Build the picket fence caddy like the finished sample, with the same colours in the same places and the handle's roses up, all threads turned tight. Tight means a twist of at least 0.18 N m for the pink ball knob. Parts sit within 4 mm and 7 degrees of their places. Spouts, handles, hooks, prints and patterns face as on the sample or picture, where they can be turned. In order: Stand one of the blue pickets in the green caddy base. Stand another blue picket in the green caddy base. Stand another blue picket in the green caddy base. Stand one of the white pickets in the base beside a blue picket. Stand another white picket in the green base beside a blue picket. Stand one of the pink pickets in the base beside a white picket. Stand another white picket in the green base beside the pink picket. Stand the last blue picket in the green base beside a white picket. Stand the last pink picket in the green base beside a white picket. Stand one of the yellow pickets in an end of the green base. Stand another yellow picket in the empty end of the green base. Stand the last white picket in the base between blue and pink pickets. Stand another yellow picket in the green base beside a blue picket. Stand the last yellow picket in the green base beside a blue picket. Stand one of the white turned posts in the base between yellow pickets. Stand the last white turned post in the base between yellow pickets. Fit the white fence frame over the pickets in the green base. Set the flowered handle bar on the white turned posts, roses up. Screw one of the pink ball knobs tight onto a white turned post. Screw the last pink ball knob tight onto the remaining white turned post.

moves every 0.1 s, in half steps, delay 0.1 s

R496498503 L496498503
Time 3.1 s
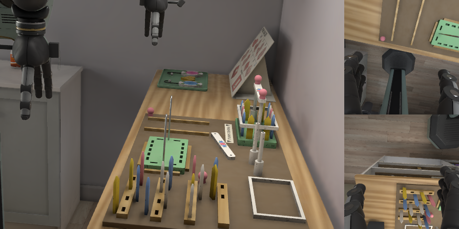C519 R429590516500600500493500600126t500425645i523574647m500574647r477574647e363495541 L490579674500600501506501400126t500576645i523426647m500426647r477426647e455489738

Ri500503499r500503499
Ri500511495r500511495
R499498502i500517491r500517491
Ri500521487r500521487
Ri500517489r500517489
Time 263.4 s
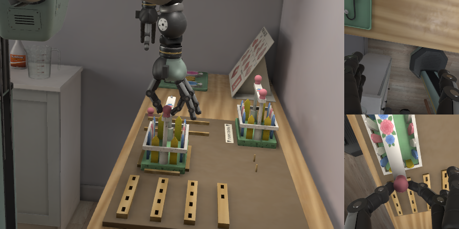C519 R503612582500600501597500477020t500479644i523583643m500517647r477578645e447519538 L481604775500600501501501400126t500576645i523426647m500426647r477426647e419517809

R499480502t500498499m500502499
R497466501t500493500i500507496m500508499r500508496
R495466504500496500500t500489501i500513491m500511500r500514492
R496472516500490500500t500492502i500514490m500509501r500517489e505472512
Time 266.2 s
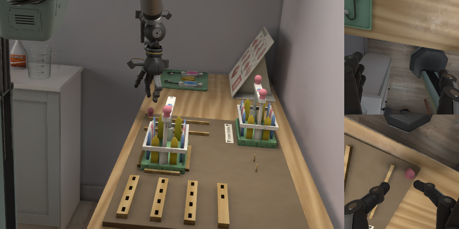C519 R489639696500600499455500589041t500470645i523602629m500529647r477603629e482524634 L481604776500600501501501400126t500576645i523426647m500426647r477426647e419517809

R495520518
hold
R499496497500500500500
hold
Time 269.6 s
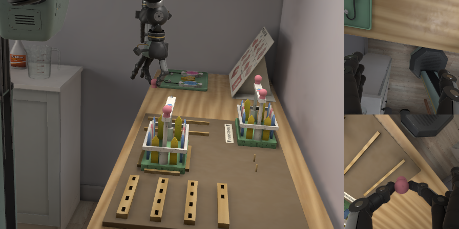C519 R492619686500600500423500564018t500481644i523587641m500517646r477585642e482514620 L481604775500600501501501400126t500576645i523426647m500426647r477426647e419517809

R516446413500444500500e482446426
R515468406497440501500
R519486399497438501500
R519496399498436499500
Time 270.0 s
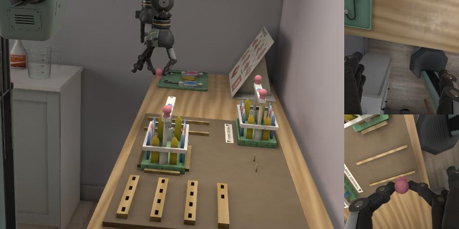C519 R496607668501600500404501527018t500481644i523582644m500517646r477579645e479501603 L481604776500600500501500400126t500576645i523426647m500426647r477426647e419517809

R519500399500436500500
R518498400500436500500
R518498400498438499500e471484441
R517498407498440499500e473494442
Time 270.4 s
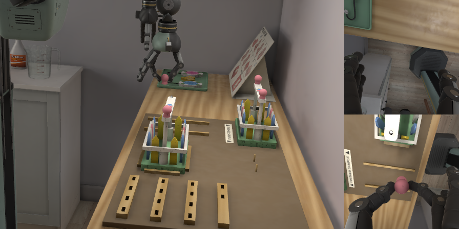C519 R500607646500600501402501479018t500481644i523582644m500517646r477579645e474498585 L481604775500600501501501400126t500576645i523426647m500426647r477426647e419517809

R513498427498452499500e483512447
R508500452500470500500e491514463
R502500476500486500500e498506487
Re502502501
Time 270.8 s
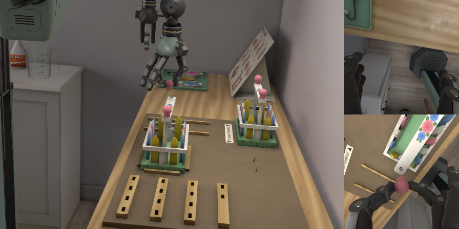C519 R504607631501600501415501447018t500481644i523582644m500517646r477579645e469498574 L481604775500600501501501400126t500576645i523426647m500426647r477426647e419518809

R498498499
R498500499498500499500
hold
hold
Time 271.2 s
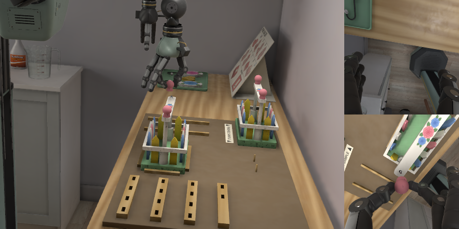C519 R504607630501600500416501445018t500481644i523582644m500517646r477579645e469498573 L481604776500600501501501400126t500576645i523426647m500426647r477426647e419517809

R500500496
R502504492499500502500e506518494
R503506490e508524490
R505506491e507520492
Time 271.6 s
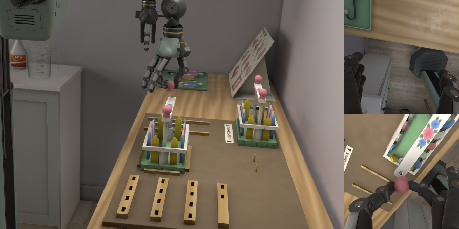C519 R504607629501600500416500445018t500481644i523582644m500517646r477579645e469500573 L481604775500600501501501400126t500576645i523426647m500426647r477426647e419518809

R505506491
R503506490501500503500
R501506494
R499508497
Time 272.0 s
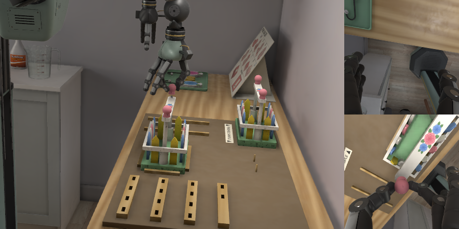C519 R506609628499600500416499445018t500481644i523582644m500517646r477579645e470502572 L481604775500600501501501400126t500576645i523426647m500426647r477426647e419517809

R498508499
R497508496
R497506496
hold
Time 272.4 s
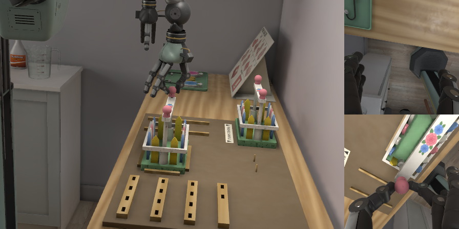C519 R506611627499600500416499445018t500481644i523582644m500517646r477579645e471504572 L481604776500600501501501400126t500576645i523426647m500426647r477426647e419518809

hold
hold
hold
hold
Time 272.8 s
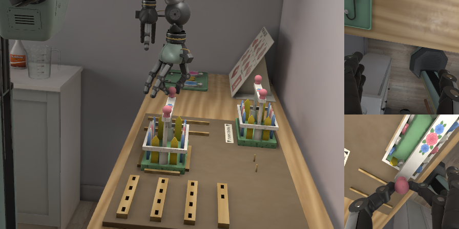C519 R506611627499600500416499445018t500481644i523582644m500517646r477579645e471504572 L481604776500600501501501400126t500576645i523426647m500426647r477426647e419517809

hold
hold
hold
hold
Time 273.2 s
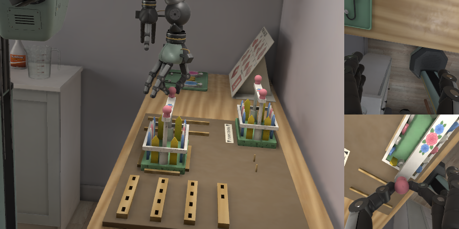C519 R506611627499600500416499445018t500481644i523582644m500517646r477579645e471504572 L481604776500600501501501400126t500576645i523426647m500426647r477426647e419517809

hold
hold
hold
hold
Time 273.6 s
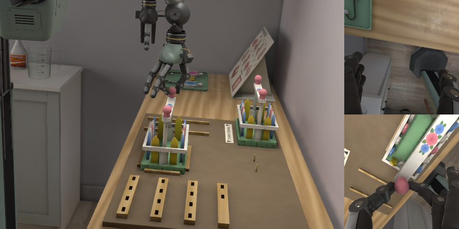C519 R506611627499600500416499445018t500481644i523582644m500517646r477579645e471504572 L481604776500600501501501400126t500576645i523426647m500426647r477426647e419517809

hold
hold
hold
hold
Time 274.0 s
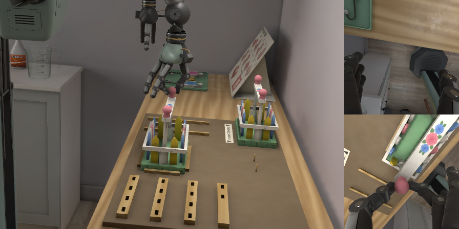C519 R506611627499600500416499445018t500481644i523582644m500517646r477579645e471504572 L481604776500600501501501400126t500576645i523426647m500426647r477426647e419517809

hold
hold
hold
hold
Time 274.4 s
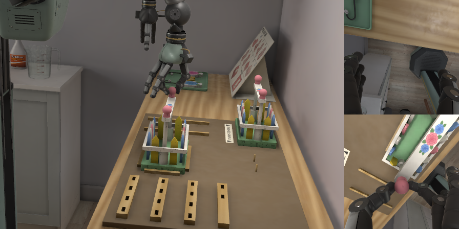C519 R506611627499600500416499445018t500481644i523582644m500517646r477579645e471504572 L481604776500600501501501400126t500576645i523426647m500426647r477426647e419517809

hold
hold
hold
hold
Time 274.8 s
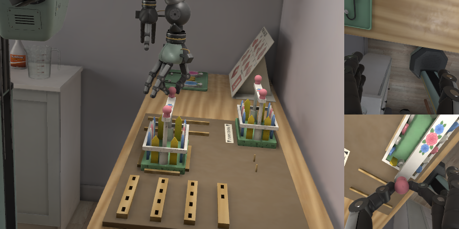C519 R506611627499600500416499445018t500481644i523582644m500517646r477579645e471504572 L481604776500600501501501400126t500576645i523426647m500426647r477426647e419517809

hold
hold
hold
hold
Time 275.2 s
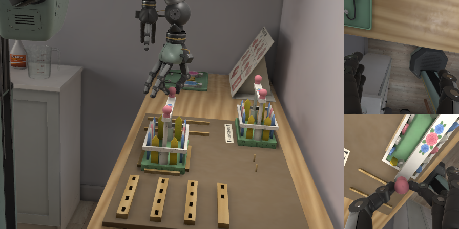C519 R506611627499600500416499445018t500481644i523582644m500517646r477579645e471504572 L481604776500600501501501400126t500576645i523426647m500426647r477426647e419517809

hold
hold
hold
hold
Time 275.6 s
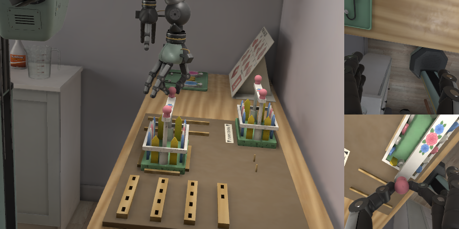C519 R506611627499600500416499445018t500481644i523582644m500517646r477579645e471504572 L481604776500600501501501400126t500576645i523426647m500426647r477426647e419517809

hold
hold
hold
hold
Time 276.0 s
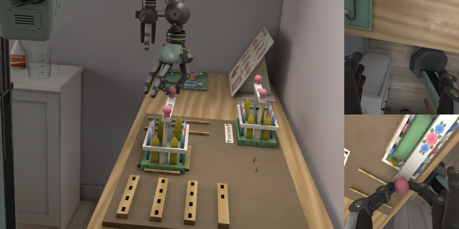C519 R506611627499600500416499445018t500481644i523582644m500517646r477579645e471504572 L481604776500600501501501400126t500576645i523426647m500426647r477426647e419517809

hold
hold
hold
hold
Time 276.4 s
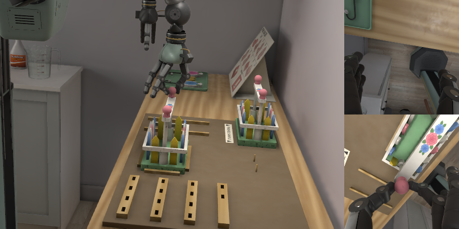C519 R506611627499600500416499445018t500481644i523582644m500517646r477579645e471504572 L481604776500600501501501400126t500576645i523426647m500426647r477426647e419517809

hold
hold
hold
R497500496501512498500
R497500496501526498500t500521491m500465481r500499501
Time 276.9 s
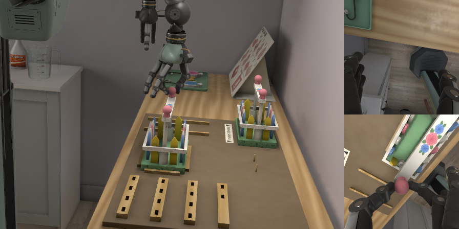C519 R506611627499600500416499445018t500481644i523582644m500517646r477579645e471504572 L481604776500600501501501400126t500576645i523426647m500426647r477426647e419517809

R497500496500542500500t500522490m500465480
R498500499500560500500
R496502498500582500500
R497500496500596500500e505516496
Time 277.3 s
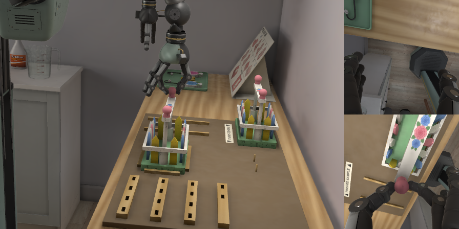C519 R506611627499600500404499473018t500481644i523582644m500517646r477578645e471506571 L481604775500600501501501400126t500576645i523426647m500426647r477426647e419517809

R497500496500602500500
R496500498499606497500
R496500498499604497500e504516497
R496502498500604500500
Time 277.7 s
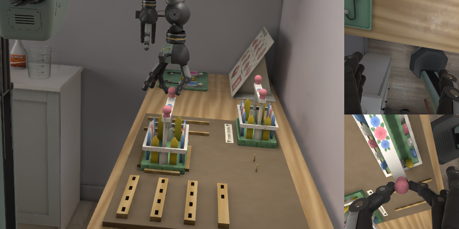C519 R506611627499600500411500546018t500481644i523582644m500517646r477578646e472510569 L481604776500600501501501400126t500576645i523426647m500426647r477426647e419517809

R495500497500604500500
R495500497500604500500e503516495
R496500498501604498500e501498503
R496500498501606498500e501492507
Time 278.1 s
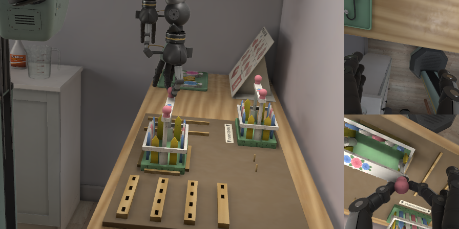C519 R506611627499600500468500595018t500481644i523582644m500517646r477578646e472513568 L481604776500600501501501400126t500576645i523426647m500426647r477426647e419518809

R496500498500604500500
R496500498500602500500e503504504
R496500498500606500500e502496505
R496500500500604500500
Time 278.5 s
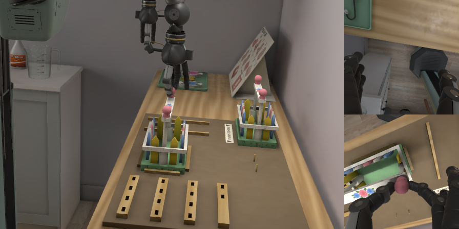C519 R506611627499600500544501590018t500481644i523582644m500517646r477578646e472512568 L481604775500600501501501400126t500576645i523426647m500426647r477426647e419518809

R497500501501604498500
R497500501499602497500e504514500
R497500501500588500500e502494505
R497500501500570500500e501488510
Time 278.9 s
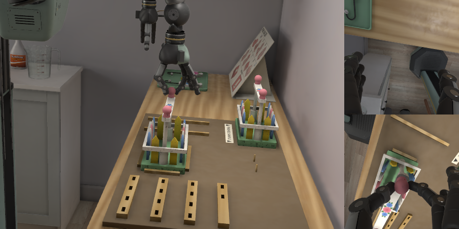C519 R506611627500600500595500532018t500481644i523582644m500517646r477578646e472514567 L481604775500600501501501400126t500576645i523426647m500426647r477426647e419518809

R497500501500542500500
hold
hold
hold
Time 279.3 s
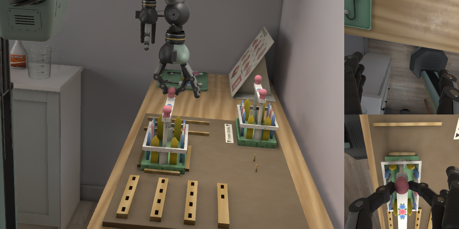C519 R506611627499600500600501499018t500481644i523582644m500517646r477578646e472512568 L481604775500600501501501400126t500576645i523426647m500426647r477426647e419518809

Rt500515494m500476489r500501499
R497500501500496500500t500504499m500494498r500501500
R497500501500492500500t500499500m500500501r500500501
R498500499500490500500m500500499r500499500
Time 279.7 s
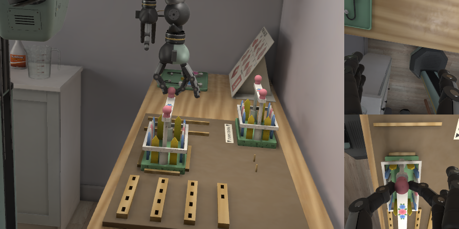C519 R506611627499600500600501500019t500481644i523582644m500518646r477579645e472512568 L481604775500600501501501400126t500576645i523426647m500426647r477426647e419518809

R498500499500476500500t500499500m500500499
R498500499500456500500t500499500m500500499r500500499
R498498499502428501500t500496500m500503500r500501500e500484509
R498498499502404501500t500493500i500508495m500506500r500511495
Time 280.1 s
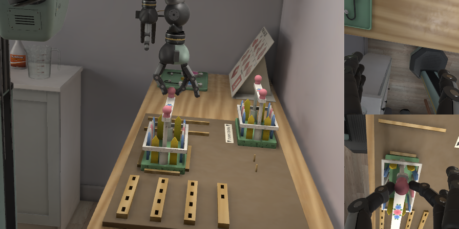C519 R506611627499600499598501518023t500479644i523582644m500520646r477577646e472512568 L481604776500600501501501400126t500576645i523426647m500426647r477426647e419518809

R498498499501392498500t500492500i500514491r500514492
R496500498500392500500t500496500i500515490r500516489e500484512
R496498498500390500500i500511492r500509493
R498498499500390500500i500508493r500509494e498478512
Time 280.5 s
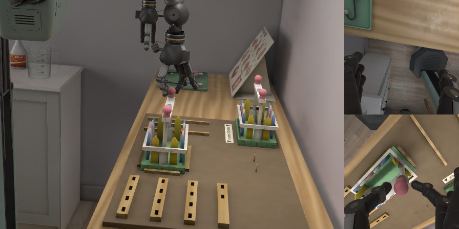C519 R505611628499600500559501581035t500473645i523594637m500525646r477589640e471508570 L481604775500600501501501400126t500576645i523426647m500426647r477426647e419518809

R498498499502390501500
R496498498500388500500i500504496
R497500496500390500500r500507494e501498503
R497500496500392500500r500506495
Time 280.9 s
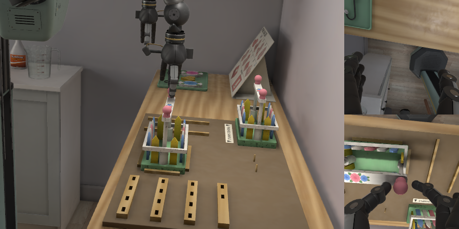C519 R505611628499600500481500598036t500473645i523601630m500526646r477597634e471504572 L481604776500600501501501400126t500576645i523426647m500426647r477426647e419518809

R497498496499390502500
R496498498499390502500e504504502
R498498499500390500500
R497500496500392500500
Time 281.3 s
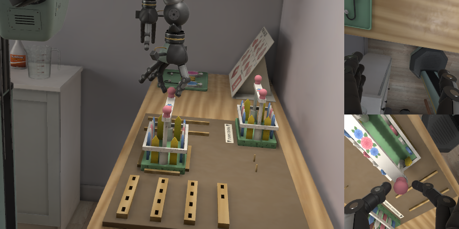C519 R505611628499600499415500553036t500473645i523602629m500526646r477603629e471504572 L481604775500600501501501400126t500576645i523426647m500426647r477426647e419518809

R497498496500390500500e503506499
R497498496502390501500
R499500497502390501500
R499500497500392500500e503502504
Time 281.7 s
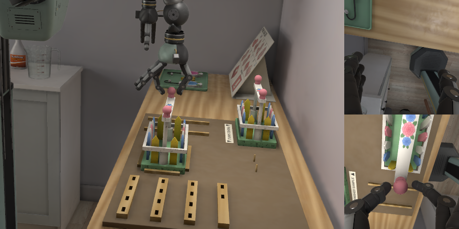C519 R505611627499600500403499474036t500473645i523602629m500526646r477603629e471504571 L481604776500600501501501400126t500576645i523426647m500426647r477426647e419517809

R497498496500392500500
R499498497500390500500e502504501
R498498499500390500500e504506502
R496500498500390500500
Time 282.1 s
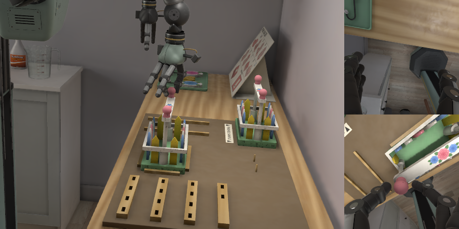C519 R505611627499600500452500412036t500473645i523602629m500526646r477603629e470504572 L481604776500600501501501400126t500576645i523426647m500426647r477426647e419517809

R499500497500390500500e504504502
R499498497500390500500
R498498499500392500500
R498498499500394500500
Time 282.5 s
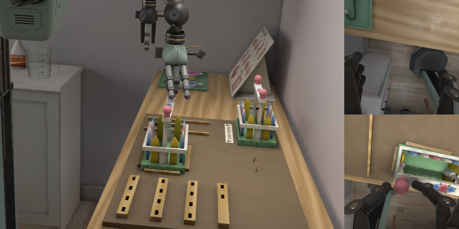C519 R506611627499600500531500405036t500473645i523602629m500526646r477603629e471504572 L481604775500600501501501400126t500576645i523426647m500426647r477426647e419517809

R498498499500406500500
R496500498499426502500
R498498499500458500500
hold
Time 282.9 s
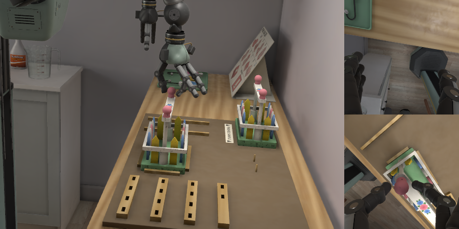C519 R505611627499600499585500447036t500473645i523602629m500526646r477603629e470501574 L481604776500600501501501400126t500576645i523426647m500426647r477426647e419517809

R497500496
hold
hold
hold
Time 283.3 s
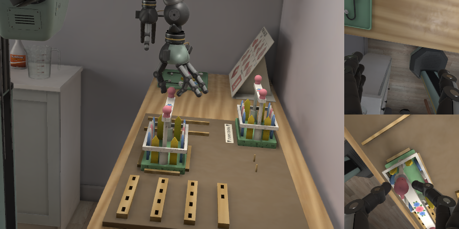C519 R506611627500600500588500452036t500473645i523602629m500526646r477603629e470500574 L481604775500600501501501400126t500576645i523426647m500426647r477426647e419517809

Rt500503500m500498500
R497496496500504500500t500504500m500496500
R497496496500506500500t500504500
R497496496500506500500t500504500m500496500
R497498496500506500500t500504500m500496500
R497498496500510500500t500504500
